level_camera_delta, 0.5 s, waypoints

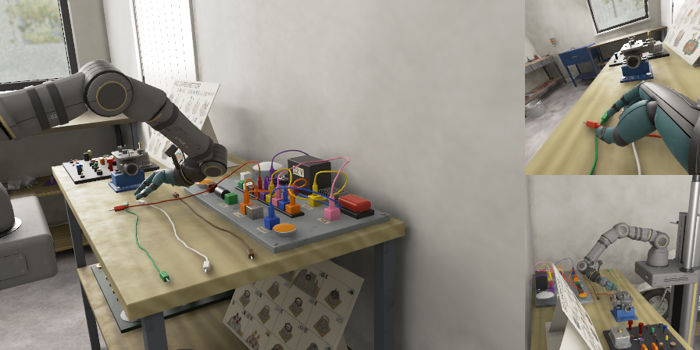R -325 337 1132, -81 50 -30, -35 0 94, 13, tips 13 22 104, 13 57 105, 6 37 62. Base. Camera 378, -2 26 96, 100 6 0

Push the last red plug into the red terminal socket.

R492506500501503497499t499500500i500500500m500499499 B500500500
